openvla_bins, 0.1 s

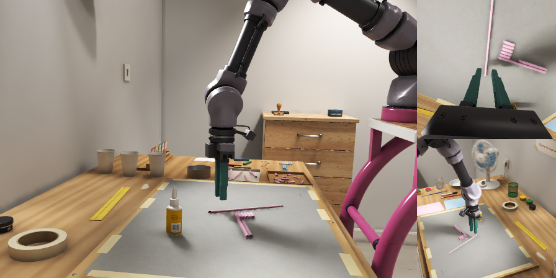R 32 143 979, -2 99 14, 32 13 -94, 24. Camera 328, 2 -99 -14

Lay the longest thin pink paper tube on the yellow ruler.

127 134 129 128 128 128 76
